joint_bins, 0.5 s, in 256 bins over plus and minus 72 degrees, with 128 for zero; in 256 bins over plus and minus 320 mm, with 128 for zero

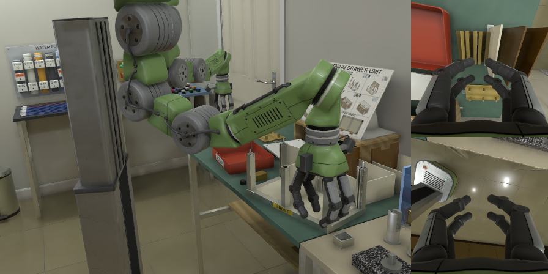R joints 38 -12 69 61 105 165 124, 406 -451 236, 0 0 -100, 54 -84 0, 29, tips 18 -23 147, 18 23 147, -18 23 147, -18 -23 146. L joints 63 13 59 26 139 121 6, 314 661 171, 0 0 -100, -36 93 0, 18, tips 19 17 146, 18 -17 147, -18 -17 147, -18 17 147. Torso joints 831. Base. Camera 175 -1113 621, 2 95 -30, 100 -4 -6

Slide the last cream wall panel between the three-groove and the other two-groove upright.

128 128 128 128 128 128 128 60 128 128 128 128 128 128 128 128 128 128 128 128 136 132 124 126 130 126 121 37 128 128 128 128 128 128 128 128 128 128 128 128 128 128 128 128
